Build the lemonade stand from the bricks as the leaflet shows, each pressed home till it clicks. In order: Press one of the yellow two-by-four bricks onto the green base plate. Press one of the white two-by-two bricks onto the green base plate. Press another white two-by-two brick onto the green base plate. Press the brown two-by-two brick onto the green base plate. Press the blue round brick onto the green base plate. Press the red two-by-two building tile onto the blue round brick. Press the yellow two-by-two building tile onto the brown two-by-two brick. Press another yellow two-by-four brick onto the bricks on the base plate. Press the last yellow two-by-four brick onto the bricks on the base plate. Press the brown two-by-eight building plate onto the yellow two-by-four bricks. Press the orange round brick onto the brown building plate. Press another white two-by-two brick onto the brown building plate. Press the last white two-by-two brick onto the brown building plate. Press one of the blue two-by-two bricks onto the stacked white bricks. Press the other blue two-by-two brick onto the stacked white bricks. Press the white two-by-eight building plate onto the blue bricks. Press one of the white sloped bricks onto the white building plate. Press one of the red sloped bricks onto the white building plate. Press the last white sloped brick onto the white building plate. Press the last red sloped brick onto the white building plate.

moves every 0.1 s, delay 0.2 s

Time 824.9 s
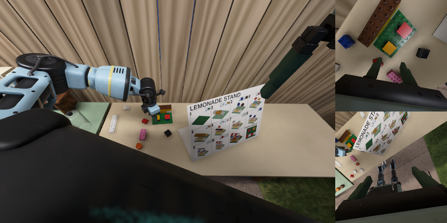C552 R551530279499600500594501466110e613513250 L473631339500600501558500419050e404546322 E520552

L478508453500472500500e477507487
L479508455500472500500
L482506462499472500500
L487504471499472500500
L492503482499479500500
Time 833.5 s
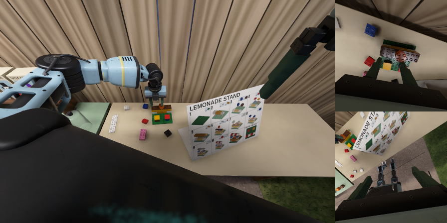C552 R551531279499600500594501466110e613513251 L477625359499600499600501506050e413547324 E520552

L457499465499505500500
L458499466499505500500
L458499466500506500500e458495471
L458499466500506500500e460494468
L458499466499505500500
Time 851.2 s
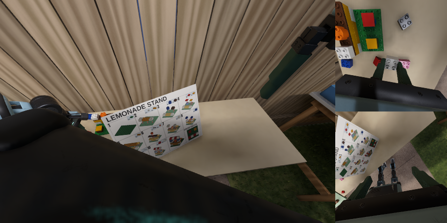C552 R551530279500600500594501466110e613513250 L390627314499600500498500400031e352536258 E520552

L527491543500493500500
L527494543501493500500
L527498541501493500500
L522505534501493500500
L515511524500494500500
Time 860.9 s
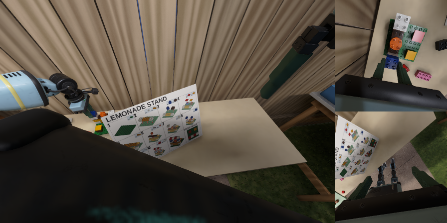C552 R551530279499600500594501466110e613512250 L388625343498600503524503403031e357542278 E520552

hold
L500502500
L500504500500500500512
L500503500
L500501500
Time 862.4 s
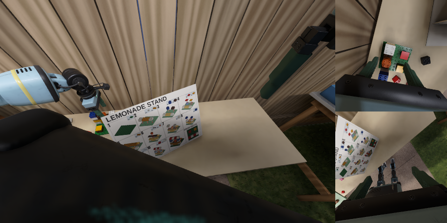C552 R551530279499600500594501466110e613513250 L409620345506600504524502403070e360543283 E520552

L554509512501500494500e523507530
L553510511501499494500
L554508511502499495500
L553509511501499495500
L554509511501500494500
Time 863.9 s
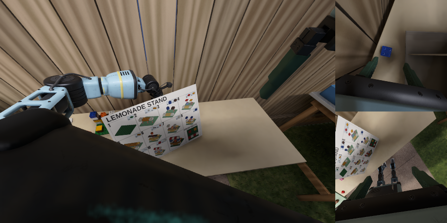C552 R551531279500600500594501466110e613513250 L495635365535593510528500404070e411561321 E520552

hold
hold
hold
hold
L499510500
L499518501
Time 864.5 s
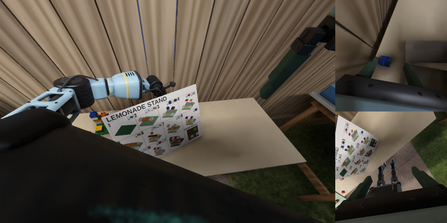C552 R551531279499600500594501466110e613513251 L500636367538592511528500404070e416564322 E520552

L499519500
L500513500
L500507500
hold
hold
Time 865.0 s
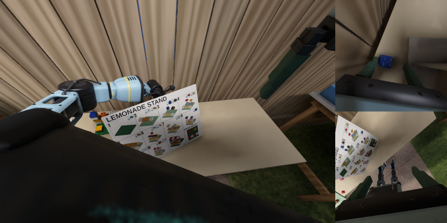C552 R551531279499600500594501466110e613513250 L499643367538592511528500404070e418567321 E520552

L500500500501499500460
L500500500501499500460
L500500500500500500460
L500500500500500500460
L500500500500500500460
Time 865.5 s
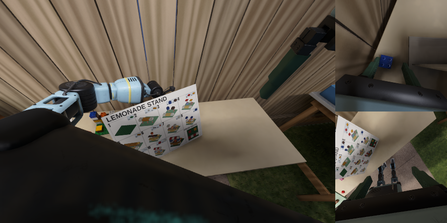C552 R551531279499600500594501466110e613513250 L499644367538592512529501404062e418567321 E520552

hold
hold
hold
L496490498
L490480496
L476479491500501500500
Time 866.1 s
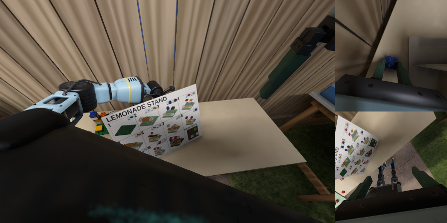C552 R551531279499600500594501466110e613513251 L499644367538592512528501404031e418567321 E520552

L462485485
L453487485
L451488488499501499500e456485484
L451489489
L451489489499501500500
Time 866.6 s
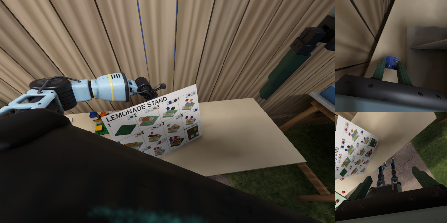C552 R551531279499600500594501466110e613513250 L484634362538592513528502404031e400561317 E520552

L450489490
L449488490500501500500
L450488490500501500500
L450489490
L450489493499501501500
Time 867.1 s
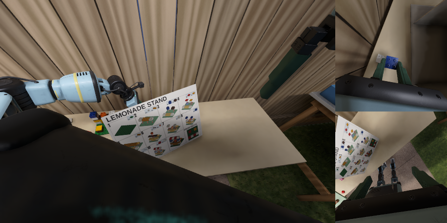C552 R551530279499600500594501466110e613513250 L456627356539591512526501404031e378554304 E520552

L449489495
L450491495500501500500
L451494495500501500500
L457496494
L465499494500501500500
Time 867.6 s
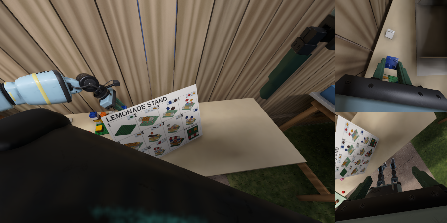C552 R551531279499600500594501466110e613513250 L429621352538592511525501403031e363546288 E520552

L477504496
L487509498
L494507499
hold
hold
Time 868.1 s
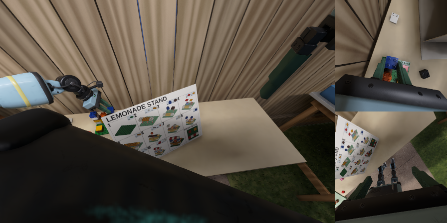C552 R551530279499600500594501466110e613513251 L412622349539592510523501403031e359543280 E520552

hold
L500502500
L500504501
L500504501
L500503500
L500503500
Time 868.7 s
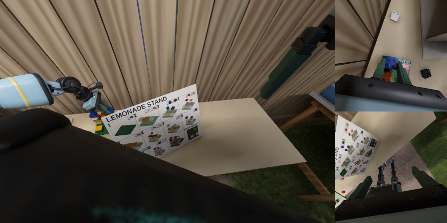C552 R551530279499600500594501466110e613513250 L412624349538592510523501403031e359543280 E520552

L500503500
L500504500
L500507500
L500509500
L500510500
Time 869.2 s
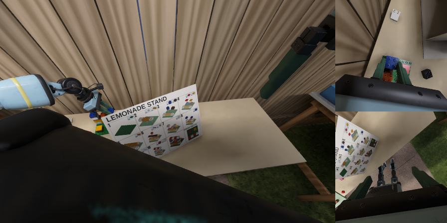C552 R551530279499600500594501466110e613513251 L412625349539592510523501403031e359544281 E520552

L500510500
hold
L500507500
L500503500
L500500500
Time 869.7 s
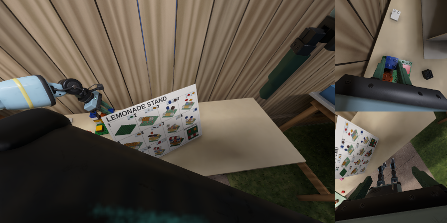C552 R551531279499600500594501466110e613513251 L411626350539591510524501403031e359544282 E520552

L500496500
hold
hold
L500499500
hold
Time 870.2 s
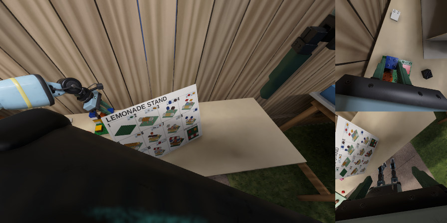C552 R551530279499600500594501466110e613513250 L412625349538592510523501403031e359544281 E520552

hold
L500502500
L500504500500500500512
hold
hold
L500501499
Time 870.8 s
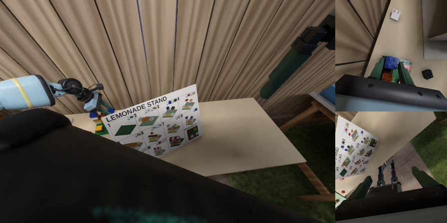C552 R551530279499600500594501466110e613513250 L412625349539592510524501403043e359544281 E520552

L499499499500500501507
L495488498499498501500
L488478496499494501500
L472483489499486503500
L458494483498479505500
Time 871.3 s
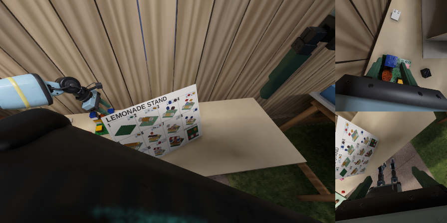C552 R551530279499600500594501466110e613513250 L410622349537592511526500403050e359543280 E520552

L451500480497475506500e488489465
L449501479496475506500e491489467
L449503479496475505500e493488469
L449506478495475505500
L450509479495475505500
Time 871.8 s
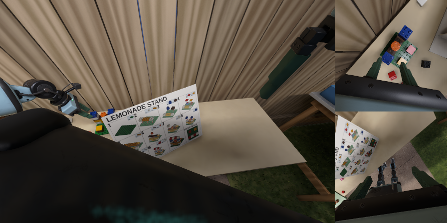C552 R551531279499600500594501466110e613513250 L386619339522596518563501422050e353536264 E520552

L450516478494475504500
L451517478494475504500
L452516478494476503500
L452516478494476503500
L453517478494475502500e500502499
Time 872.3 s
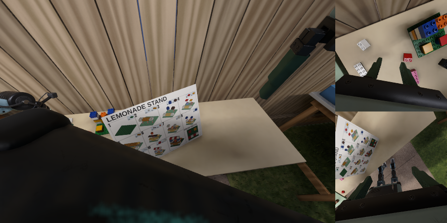C552 R551531279499600500594501466110e613513250 L359626327506599515592501460050e351531254 E520552

L455516479493475501500e500505501
L459514481493475501500e500506505
L468511485494475501500
L478508488494477500500
L489504493496486500500
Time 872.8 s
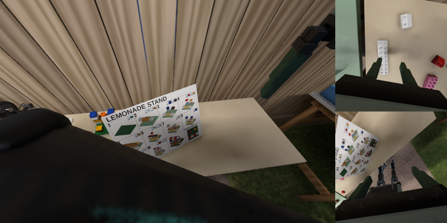C552 R551530279499600500594501466110e613513250 L335634315499600504600501507050e351532254 E520552

L497501498
hold
L500500500500500500500
hold
L500502500
L500511500
L499521500
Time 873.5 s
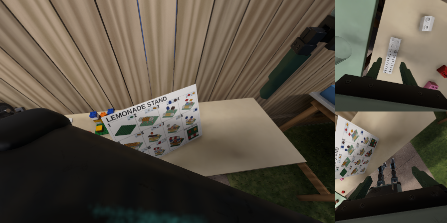C552 R551531279499600500594501466110e613513250 L330636313499600500597501524050e352533257 E520552

L500522500
L500516500
L500510500
L500506500
hold
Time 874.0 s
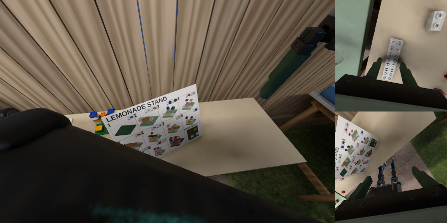C552 R551531279499600500594501466110e613513250 L330644313499600500597501524050e352536262 E520552

hold
L500500500500500500460
L500500500500500500460
L500500500500500500460
L500501500500500500469
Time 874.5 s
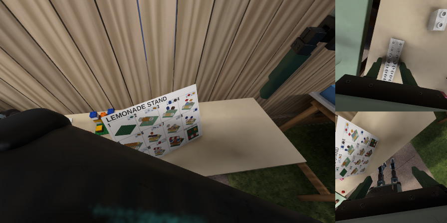C552 R551531279499600500594501466110e613513250 L330646313499600500597501524043e352537263 E520552

L500501500
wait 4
L503489501500503500500
L509478504500507500500
L522474511500515500500
L535476517500523500500e499495492
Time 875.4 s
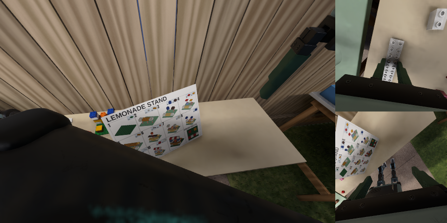C552 R551531279499600500594501466110e613513250 L330645313499600500597501523031e352536261 E520552

L541477520500526500500
L544477521500527500500
L544477520499527500500
L544477521499527499500
L544478522500527499500
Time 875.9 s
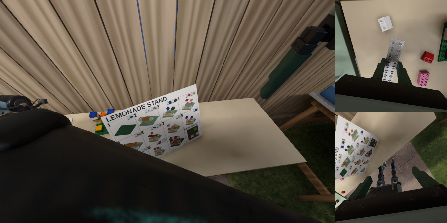C552 R551530279500600500594501466110e613513250 L349630322498600500598502481031e352532258 E520552

L545480522500527500500
L546486522500527500500
L547492522500527500500
L548496523500527500500
L547498523500527499500
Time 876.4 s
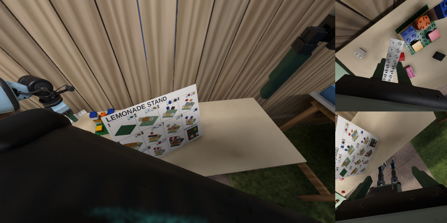C552 R551530279500600500594501466110e613513250 L373619334499600500576501435031e353535266 E520552

L541499520500527499500
L533500515500525500500
L522505510500519500500
L513509506500513500500
L505507502500507500500
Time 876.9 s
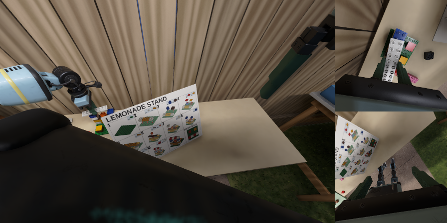C552 R551530279500600500594501466110e613513250 L397618345499600500535501406031e359543281 E520552

hold
L500500500
hold
hold
L500502501
L500504501
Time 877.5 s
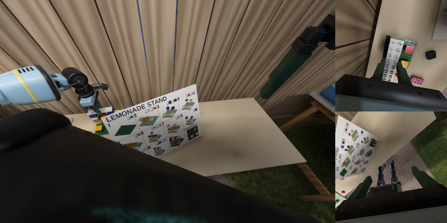C552 R551530279499600500594501466110e613513250 L400621347499600500522500403031e361545284 E520552

L500504500
L500502500
L500502500
L500503500
L500505500
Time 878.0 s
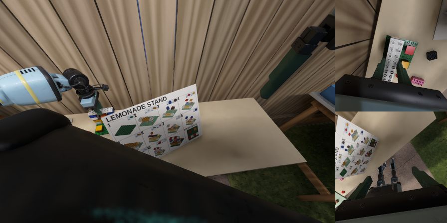C552 R551530279499600500594501466110e613513250 L400622347499600500522500403031e361545285 E520552

L500507500
L500508500
L500509500
L500507500
L500505500
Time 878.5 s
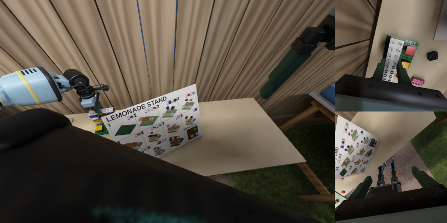C552 R551531279499600500594501466110e613513251 L400623347499600501523501403031e361546285 E520552

L500504500
hold
hold
L500504500500500500512
hold
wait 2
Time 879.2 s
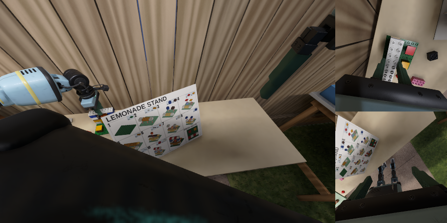C552 R551530279499600500594501466110e613513251 L400623347499600501523501403032e361545285 E520552

L500495499
L500488499
L500486500
L499490501
L499495501
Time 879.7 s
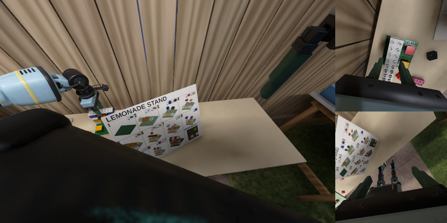C552 R551530279499600500594501466110e613513250 L400621347499600501522501403043e361545284 E520552

hold
hold
L500500500499500500471
hold
L500500500500500500500
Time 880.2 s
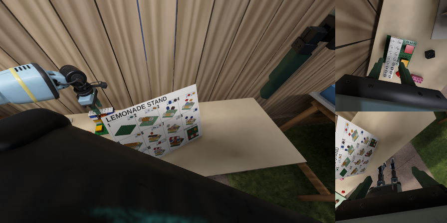C552 R551530279499600500594501466110e613513250 L400619347499600501523501403043e361544284 E520552

hold
hold
L500503500
L500506500
L500507500
